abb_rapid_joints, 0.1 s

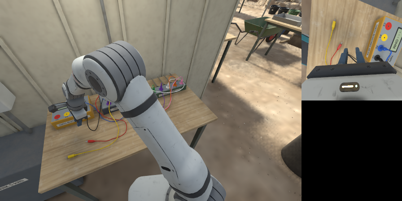R joints -47 35 96 19 39 85, 443 479 150, -1 29 -96, 79 59 17, 24. Torso joints 500. Base. Camera 3 142 732, 69 -7 -72, -9 -100 0
MoveAbsJ [-47.1,35.0,95.7,19.1,38.8,85.3], vmax, fine, tool0;
g_MoveTo 23.9;
Set_torso [499.6];
Set_base [0.0,0.0,0.0];

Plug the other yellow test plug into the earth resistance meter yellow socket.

MoveAbsJ [-43.7,32.1,105.6,45.7,36.0,65.4], vmax, fine, tool0;
